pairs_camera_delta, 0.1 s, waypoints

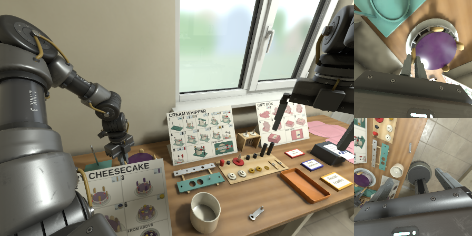R 306 37 332, 0 88 47, 77 30 -57, 110. L -239 199 636, 0 88 47, 52 -40 75, 11. Base. Camera 1358, 0 -88 -47

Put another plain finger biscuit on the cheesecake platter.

R: position x=+0 y=+0 z=+1 | L: position x=-1 y=+38 z=+21 rotation rx=+0.0 ry=-0.4 rz=-0.2 grip=-1 | base forward=+0 left=+0 turn_left=+0.0
